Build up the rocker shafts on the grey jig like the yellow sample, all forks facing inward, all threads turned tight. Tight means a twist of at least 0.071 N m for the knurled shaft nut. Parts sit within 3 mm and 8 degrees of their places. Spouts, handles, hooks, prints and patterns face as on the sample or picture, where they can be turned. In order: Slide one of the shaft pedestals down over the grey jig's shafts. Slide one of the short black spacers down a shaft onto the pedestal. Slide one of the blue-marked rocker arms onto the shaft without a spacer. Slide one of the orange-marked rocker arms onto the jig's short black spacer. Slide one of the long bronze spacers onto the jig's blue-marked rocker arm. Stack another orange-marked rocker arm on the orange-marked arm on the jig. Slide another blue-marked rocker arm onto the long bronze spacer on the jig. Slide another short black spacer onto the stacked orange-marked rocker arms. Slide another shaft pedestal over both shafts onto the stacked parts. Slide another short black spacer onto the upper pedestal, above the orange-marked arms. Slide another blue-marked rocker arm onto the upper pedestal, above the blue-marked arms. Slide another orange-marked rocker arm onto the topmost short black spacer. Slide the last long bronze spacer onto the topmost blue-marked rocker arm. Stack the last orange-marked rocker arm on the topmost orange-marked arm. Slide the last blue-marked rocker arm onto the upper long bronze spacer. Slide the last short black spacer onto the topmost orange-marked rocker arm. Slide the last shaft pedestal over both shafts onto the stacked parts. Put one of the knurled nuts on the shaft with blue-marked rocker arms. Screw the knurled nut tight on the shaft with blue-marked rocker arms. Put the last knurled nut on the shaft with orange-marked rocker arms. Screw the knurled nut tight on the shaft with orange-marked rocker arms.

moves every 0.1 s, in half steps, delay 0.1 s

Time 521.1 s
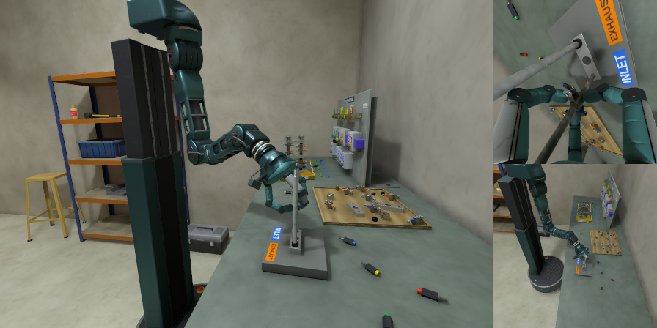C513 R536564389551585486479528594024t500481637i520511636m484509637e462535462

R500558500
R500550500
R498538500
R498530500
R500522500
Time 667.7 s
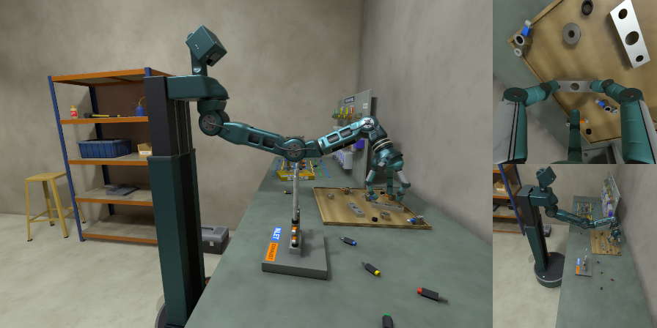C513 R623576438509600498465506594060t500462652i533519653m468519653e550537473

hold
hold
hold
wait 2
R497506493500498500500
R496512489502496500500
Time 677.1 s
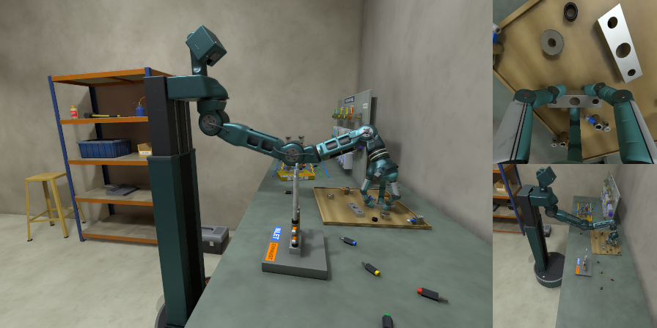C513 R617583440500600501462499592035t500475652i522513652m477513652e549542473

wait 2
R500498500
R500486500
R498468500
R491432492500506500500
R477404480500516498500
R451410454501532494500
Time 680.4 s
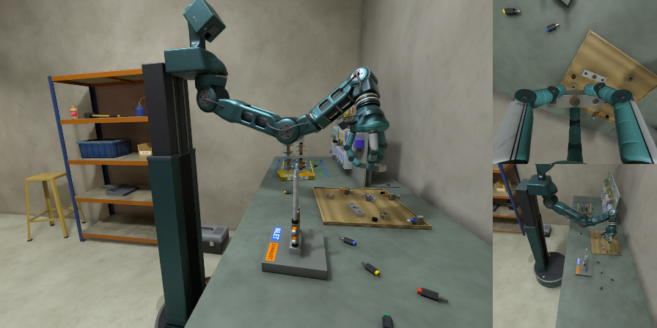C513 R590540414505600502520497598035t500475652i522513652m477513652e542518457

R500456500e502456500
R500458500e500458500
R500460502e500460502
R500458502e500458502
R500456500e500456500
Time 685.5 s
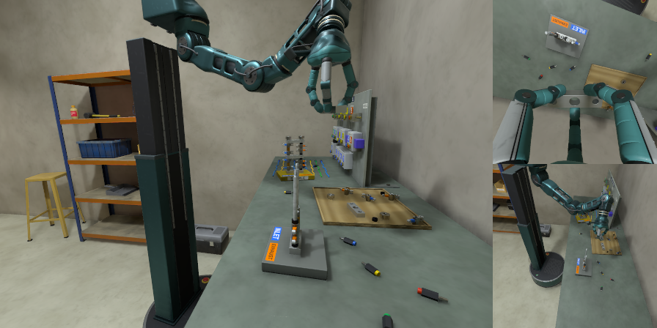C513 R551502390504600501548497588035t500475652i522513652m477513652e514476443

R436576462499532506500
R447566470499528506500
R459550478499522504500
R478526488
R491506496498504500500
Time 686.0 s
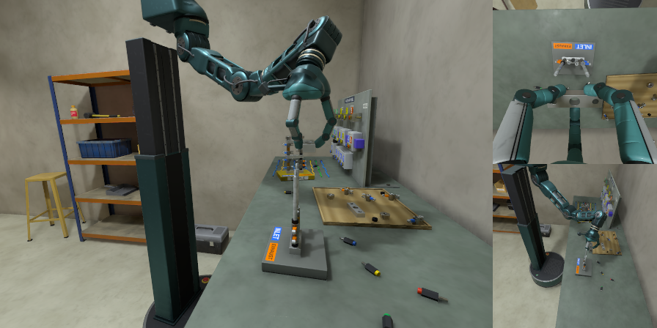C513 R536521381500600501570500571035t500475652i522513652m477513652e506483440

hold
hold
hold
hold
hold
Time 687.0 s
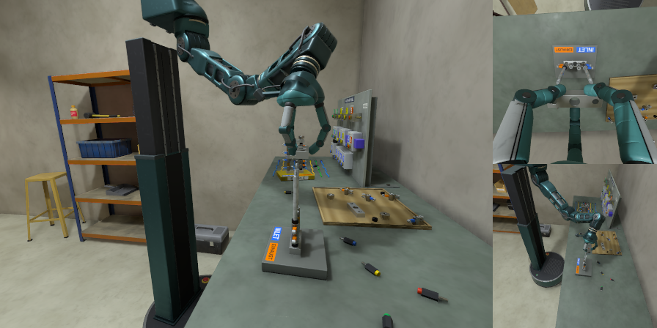C513 R533524381500600500572500570035t500475652i522513652m477513652e504485440

R487524504
R493522503
R498512500
hold
hold
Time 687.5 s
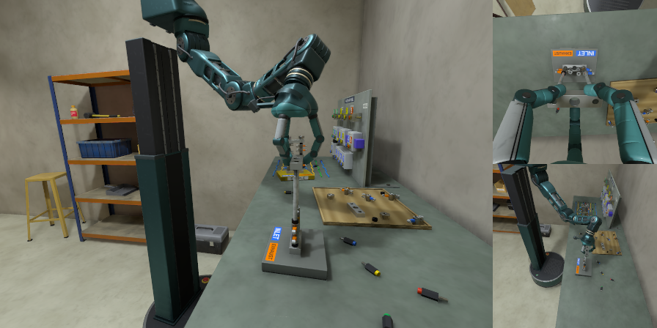C513 R530529381501600501572499570035t500475652i522513652m477513652e501489442

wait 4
R500502502
R500506502500498500500
R498510502
R498514502
R500516500
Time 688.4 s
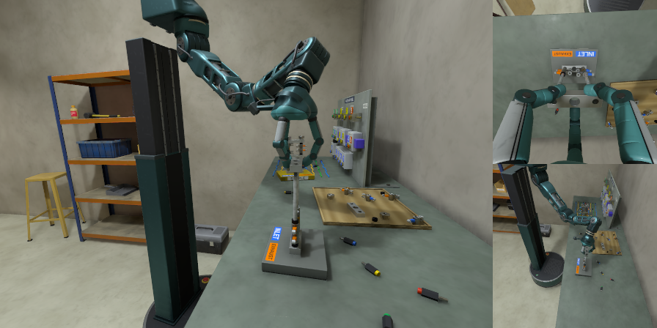C513 R530531382501600501571499570035t500475652i522513652m477513652e501490442

R500516500
R500514500
R500510500
R500504500
hold
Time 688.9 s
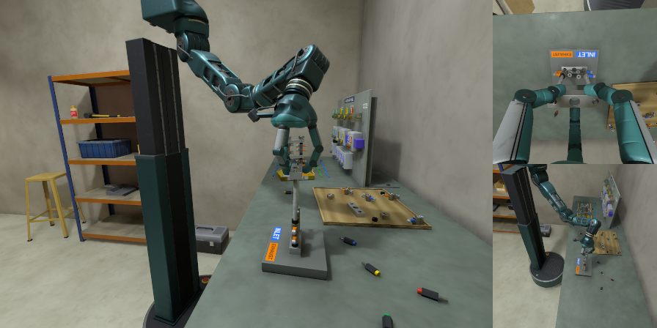C513 R530535382501600501571499570035t500475652i522513652m477513652e500491443

R500500500
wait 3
R500512500498500498500
R500528502497500493500
R498544502495500485500
R496550501492500476500
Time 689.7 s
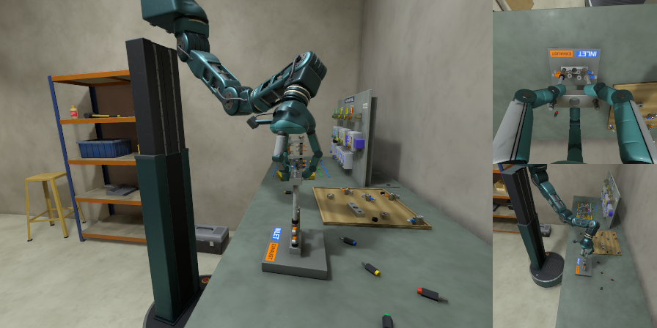C513 R530539382504600499571498570035t500475652i522513652m477513652e499493444

R496554501493500472500
R496554501493500470500
R498552502494500477500
R500548500495500485500
R502540500
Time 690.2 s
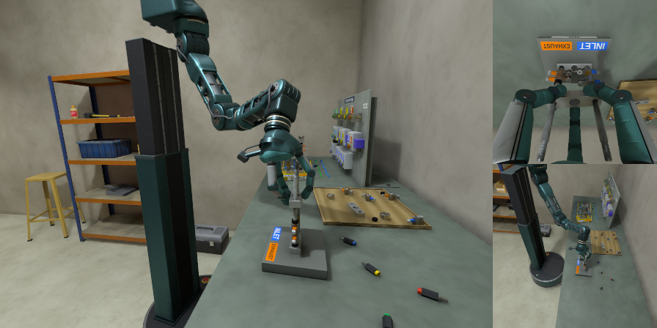C513 R529553382527596493569486571034t500476651i521512652m477514653e488505450

R502530500t500501500i498499499m505497498
R502520500m506497498
R502514500i497498499
Ri498499500
Rt500502499i497498499
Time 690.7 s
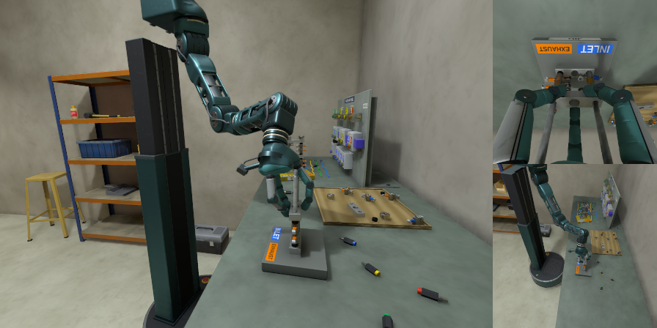C513 R529559382528596492569485571034t500476652i521512651m476514653e487507452

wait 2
Rt500501500i498499500m505497498
Rt500497500i502501500m502499498
R502500500t500494501i505503501m498501499
Rt500493501i506504501m497502500
Rt500494501i506504501m497502500
hold
Rt500499500
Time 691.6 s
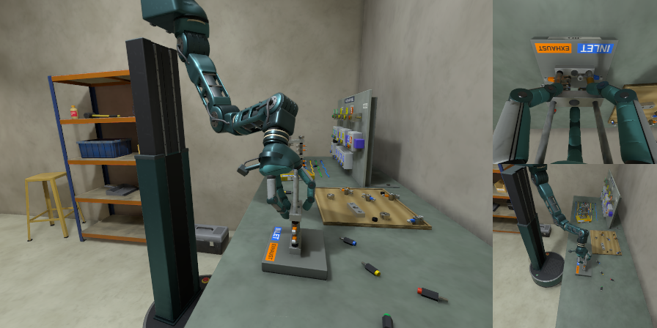C513 R530559382528596492569485571045t500469652i527515652m473515652e487507452

R498498500
R500496500i499500500
R500496500
R500490500
R500476500
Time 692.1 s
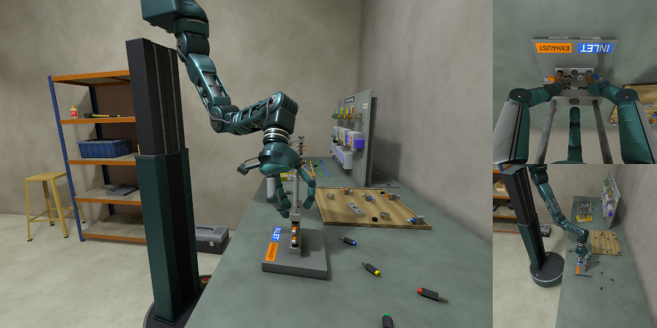C513 R530559382528596493569485571047t500468652i527516652m473516652e487507452

R502454500502500509500
R502430500506500521500
R507410497508500532500
R509400498511500539500
R510398502510498532500
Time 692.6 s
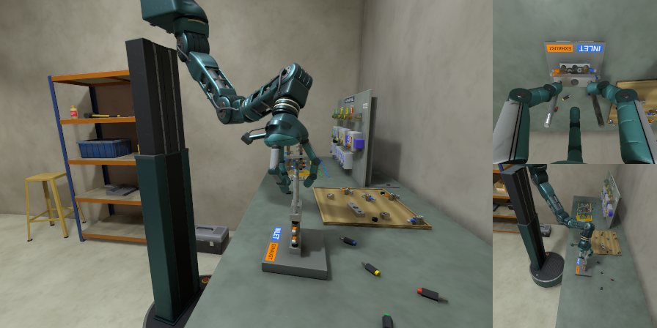C513 R530541382511599497571494570047t500468652i527516652m473516652e494499447

R513396506505494515500
R528400515502484502500
R546406527500472500500
R564416538500464498500
R575426544498458498500
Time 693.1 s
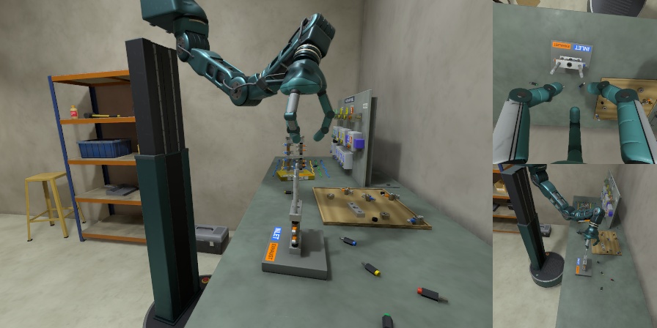C513 R538514386501600500559499581047t500468652i527516652m473516652e505486442

R581432547498456498500
R582438550498454498500
R575446548498456498500
R561460544498462498500
R541474530498476498500
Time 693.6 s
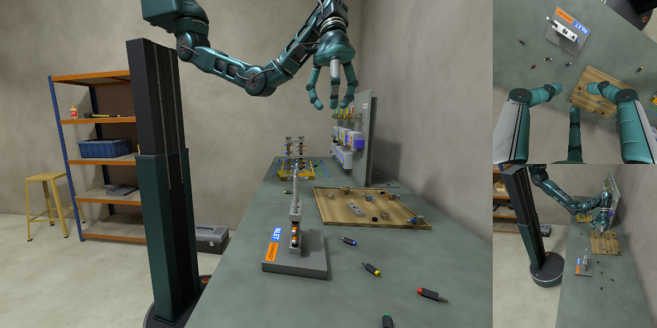C513 R559497399503600499522500598047t500468652i527516652m473516652e517478448

R518490511500490498500
hold
hold
hold
B500500505
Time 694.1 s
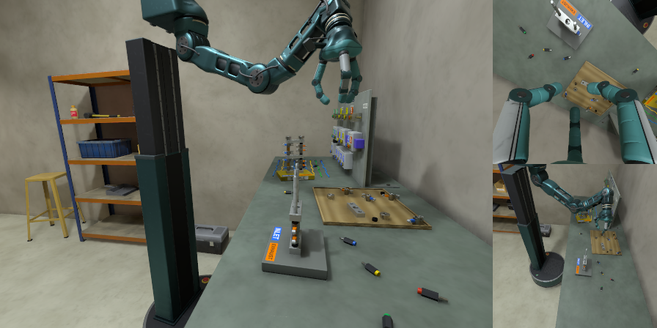C513 R562495401503600499514500599047t500468652i527516652m473516652e519476450

R500500502 B500500519
R501500504 B500500537
B500500550
R503500505 B500500551
B500500540
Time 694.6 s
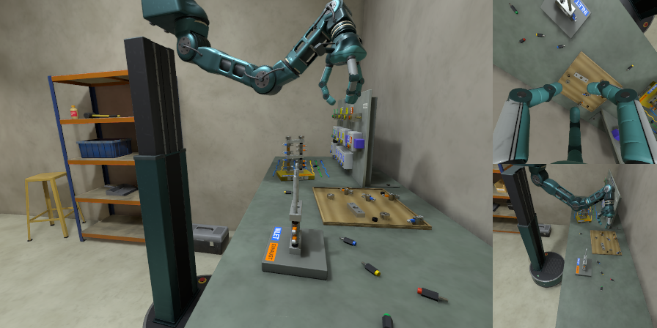C513 R573495417504600500503500600047t500468652i527516652m473516652e524476458

B500500522
B505500506
R495500493 B518500499
B532500498
B539500499
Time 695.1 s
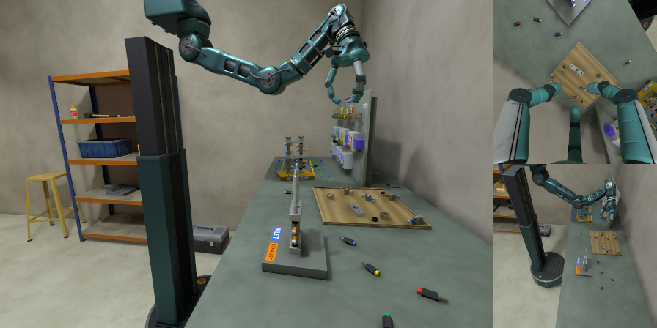C513 R581494424504600500497500600047t500468652i527516652m473516652e530476465

B534500500
B519500500
R491494502
hold
hold
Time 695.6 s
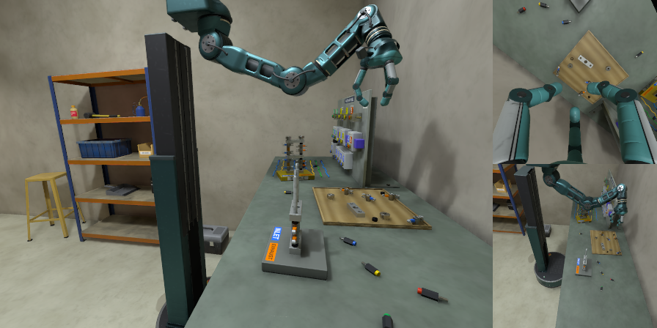C513 R597497420502600500497500600047t500468652i527516652m473516652e543476461

hold
hold
hold
hold
hold
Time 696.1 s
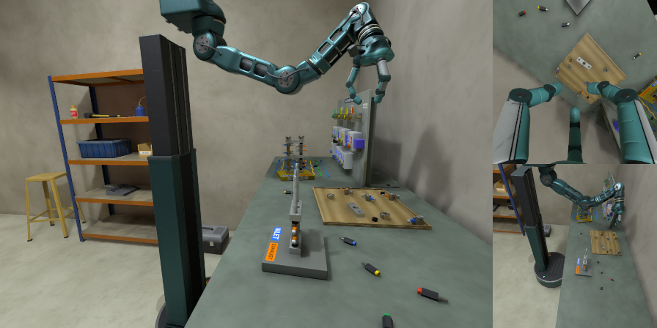C513 R595496421503600500497500600047t500468652i527516652m473516652e542476461

hold
hold
R498502502
R506514499e500510500
R508524499e500518500
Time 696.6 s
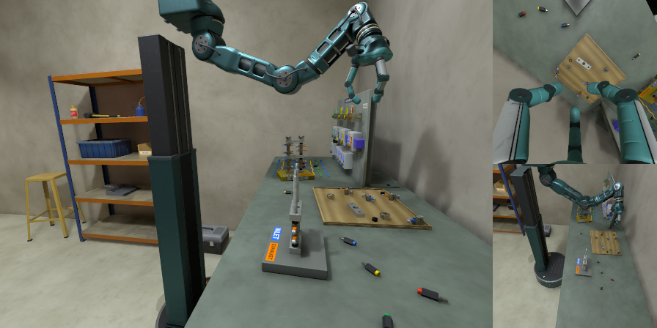C513 R593496421504600500497500600047t500468652i527516652m473516652e542476461

R502528498e500526500
R498532500e500534500
R496538501e500542500
R498546502e500546500
R502552500e498548502
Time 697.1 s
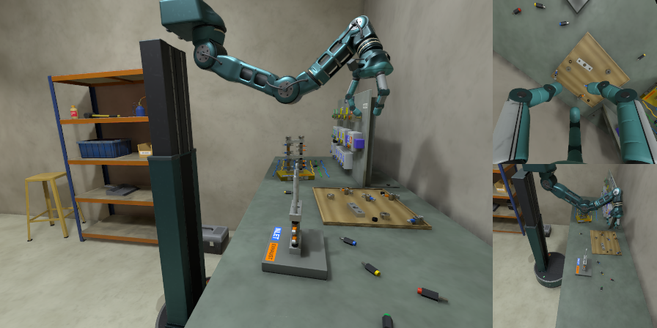C513 R593505421504600500497500600047t500468652i527516652m473516652e542484461

R502548500e498544500
R500542500e500540500
R498540500e500540500
R498536500e500538500
R500534500e502536500
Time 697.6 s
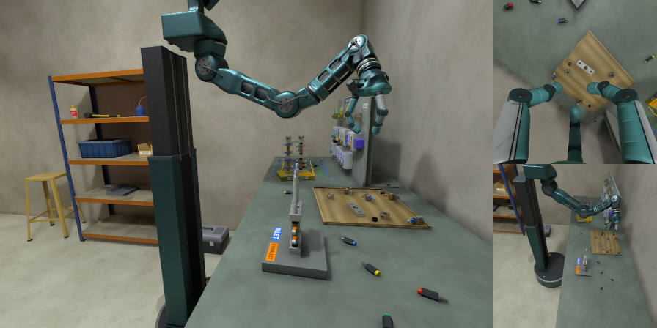C513 R594519421504600500497500600047t500468652i527516652m473516652e542499462

R502538500e500538500
R502542500e500540500
R500540500e500540500
R498540500e500540500
R498536500e500538500
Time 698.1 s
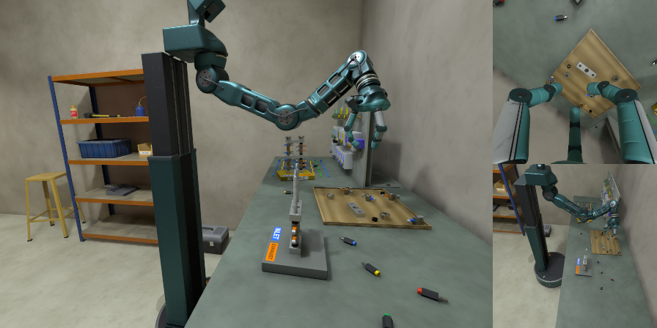C513 R594528421504600500497500600047t500468652i527516652m473516652e542507462

R500536500e500536500
R500536500e500536500
R500538500e500538500
R500538500e502538500
R500538500e500540500
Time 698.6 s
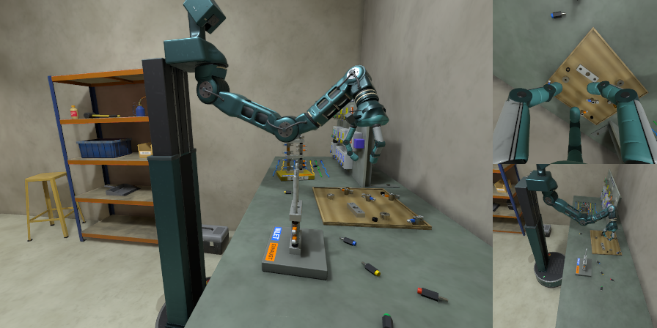C513 R594539421504600500497500600047t500468652i527516652m473516652e542517462

R500538500e502538500
R500540500e500540500
R500540500e500540500
R500540500e500540500
R500538500e500538500
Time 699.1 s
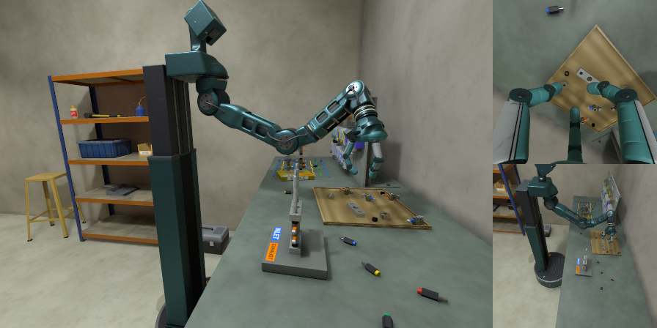C513 R594550421504600500497500600047t500468652i527516652m473516652e542528462

R500538500e500538500
R500538502e500538500
R500536502e500538500
R500536500e500538500
R500536500e500538498
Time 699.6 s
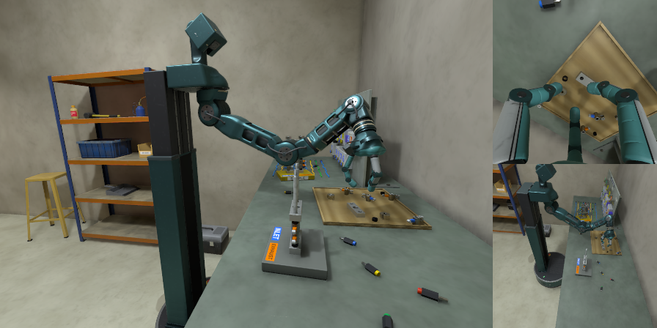C513 R594560421504600500497500600047t500468652i527516652m473516652e542539462

R500532500e502536498
R500526500e502530498
R500516500e502518498
R500506500
hold
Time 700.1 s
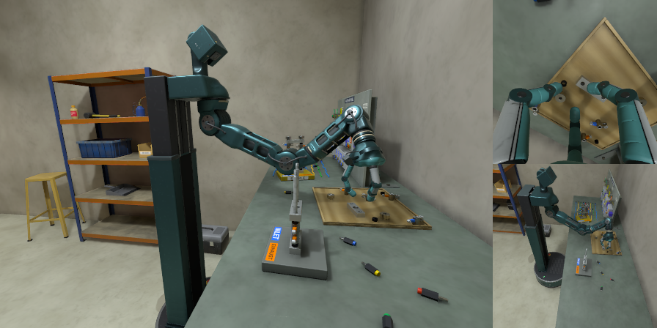C513 R594567421504600500497500600047t500468652i527516652m473516652e543547461

hold
hold
R520498524500486500500
R542494550498470500500
R560490572496456499500
R570488586496448499500
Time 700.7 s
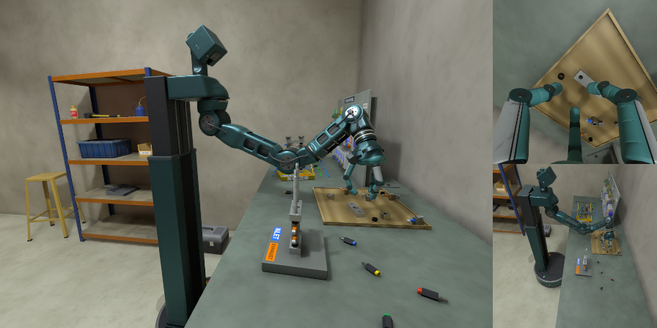C513 R598566426504600500487500599047t500468652i527516652m473516652e544547464

R573486591494446497500
R573488591494446497500
R574490593496444497500
R572492593496444497500
R572496593497444495500
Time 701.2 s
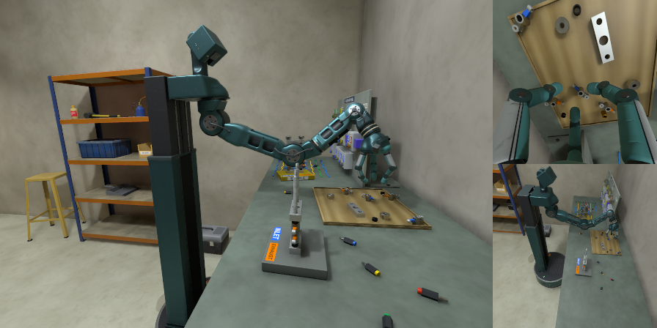C513 R618563450505600498440505580047t500468652i527516652m473516652e550542477

R572504593497444495500
R568524586497448495500
R558548574497454495500
R534564545499472496500
R512566514
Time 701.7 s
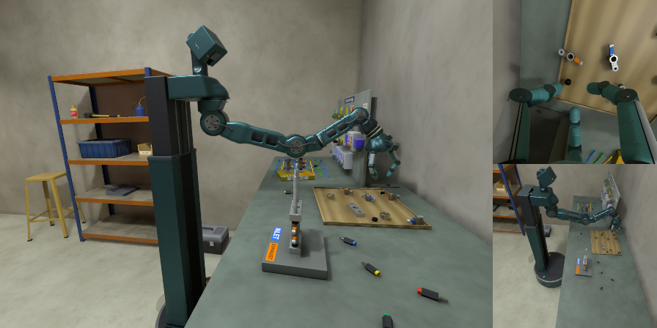C513 R636567474509600497409509541047t500468652i527516652m473516652e554536488

R500544498
hold
R498502498
R500502500500500500500
hold
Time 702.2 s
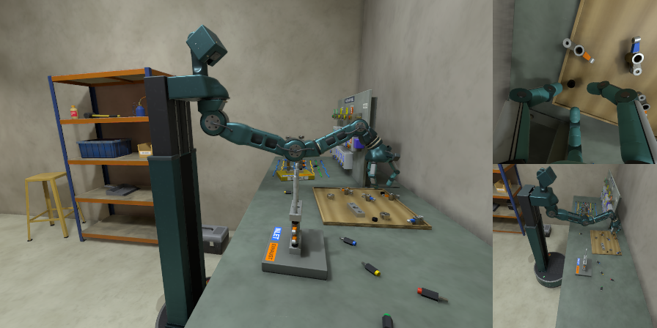C513 R638576476510599498408510537047t500468652i527516652m473516652e553541488

hold
hold
Rt500505500i496498500m504497500
Rt500511500i491495500m509495500
Rt500511500i490494500m510494500
Rt500512500i490494500m510494500
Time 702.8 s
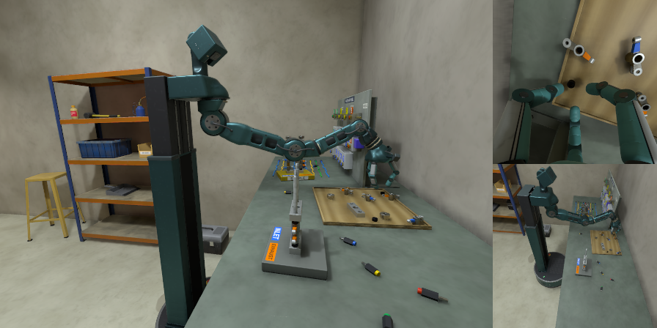C513 R638577476510599498408510537038t500473652i524514652m476514652e553540488

Rt500504499i495497498m505497498
Rt500514493i483490490m518490490
Rt500502500i497499500m503498500
Rt500508497i491495496m510495496
Rt500494504i507504505m494504505
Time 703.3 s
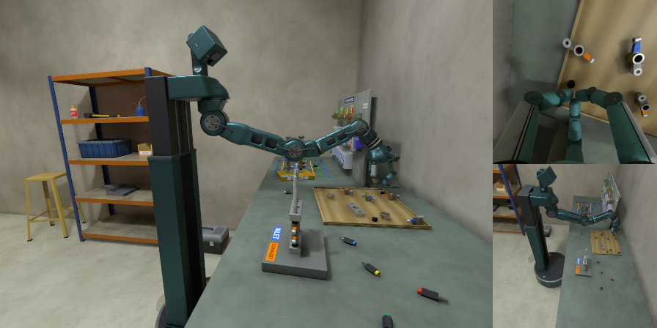C513 R638577476510599498408510537002t500489649i508504647m492504648e553540488

Rt500502500i497498499m504498499
Rt500511494i485491491m515491490
Rt500501500i498499500m502499500
Rt500494503i506504504m493504504
hold
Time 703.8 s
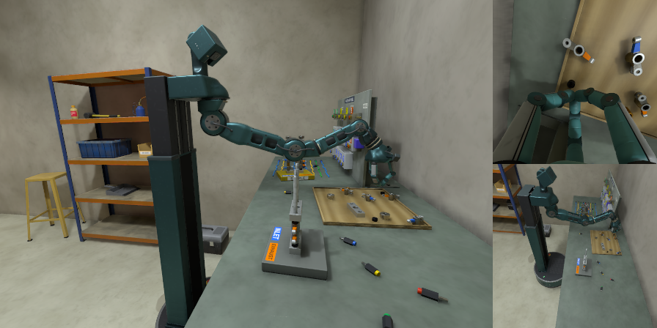C513 R638577476510599498408510537000t500491649i506504649m494504649e553540488

hold
hold
hold
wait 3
R498502500
R498508500
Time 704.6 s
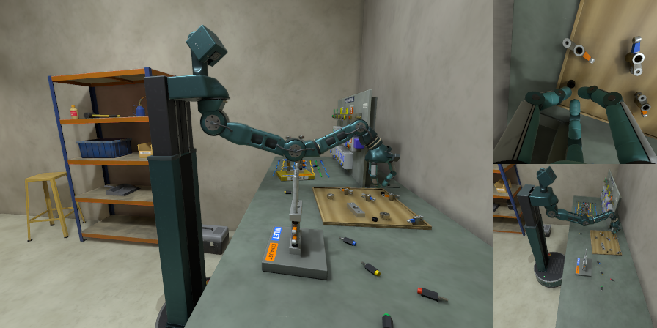C513 R638577476510599498408510537013t500485652i513507652m487507653e553541488

R498516500
R500522500
R500524500
R498520500
R498512500
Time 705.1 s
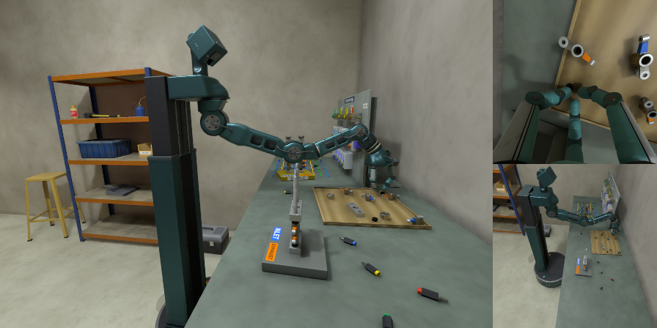C513 R637582476510599498408510537013t500485652i513507652m487507653e552542488

hold
hold
R494502501
R485502503
R477500506
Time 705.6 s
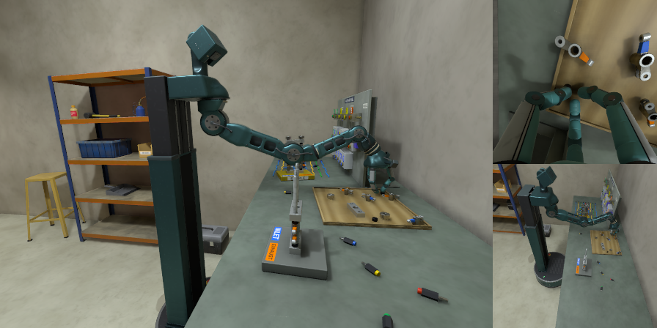C513 R636583476510599498408510537013t500485652i513507652m487507653e551544489

R472500507
R472500509
R472500509
R472500507
R477500504
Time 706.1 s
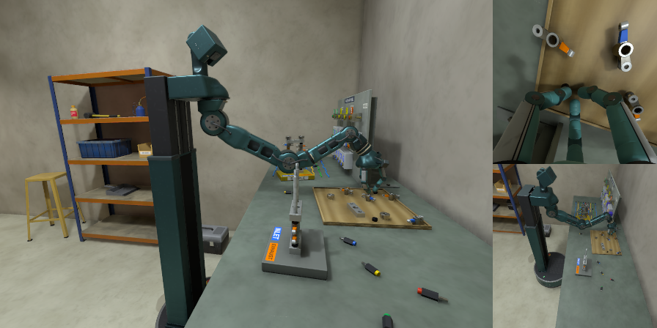C513 R629582478511599498408511537013t500485652i513507652m487507653e547553490

R486498501
R496494501
R500486500
R500480500
R500480500
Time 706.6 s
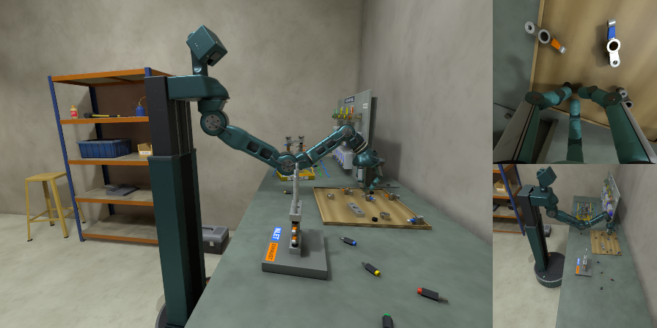C513 R626580479510599498408510537013t500485652i513507652m487507653e545555490

R500482500
hold
R500496500
hold
hold
R500494500
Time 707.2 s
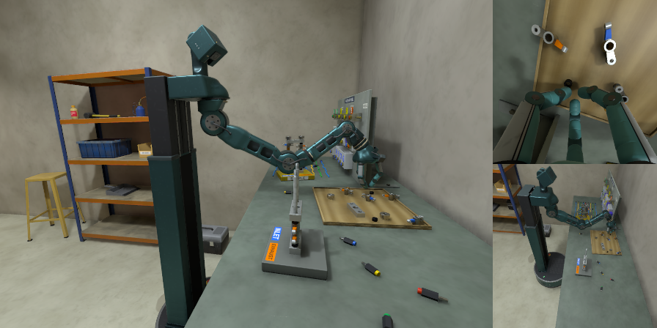C513 R626577479510599498408510537013t500485652i513507652m487507653e546554490

R502488500
R502476500
R500470500
R500478498
hold
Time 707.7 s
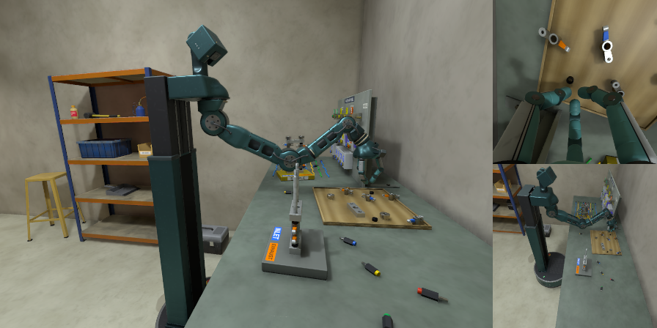C513 R627572479510599498408510537013t500485652i513507652m487507653e548551490

hold
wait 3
Rt500490503i509505503m491505503
Rt500468507i528516506m472516506
Rt500447504i548527503m453527503
Rt500446497i550529497m450529497
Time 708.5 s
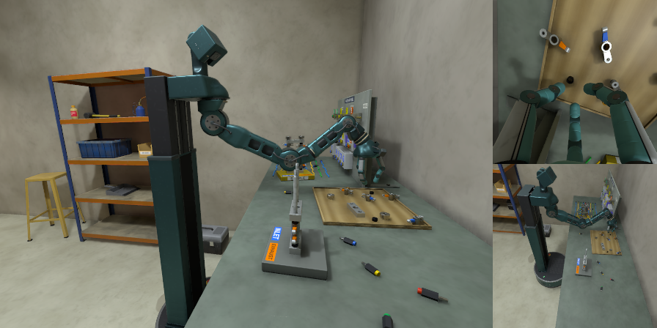C513 R627572478510599498408510537052t500464658i529517658m471517658e548551490

Rt500462494i536521494m464521494
Rt500480494
hold
Ri502501499m498501499
R500498500t500504500i499499499m501499499
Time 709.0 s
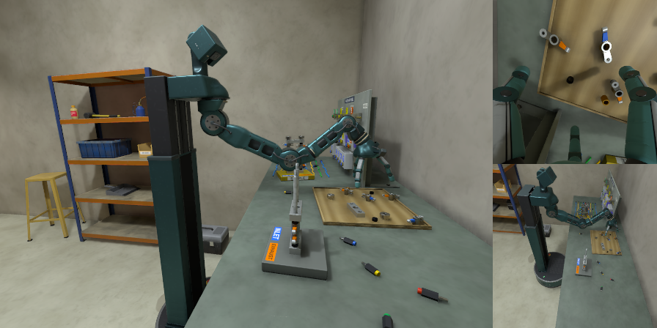C513 R627572478510599498408510537148t500415652i573542653m427542653e548551490

R498478489500500502500t500515500i494496499m506496499
R494452477503500505500i490494499m510494499
R501448472504500509500t500510500i490494500m510494500
R512462478504498513500t500505500i490494500m510494500
R522514500502498513500t500504500i489494500m511494500
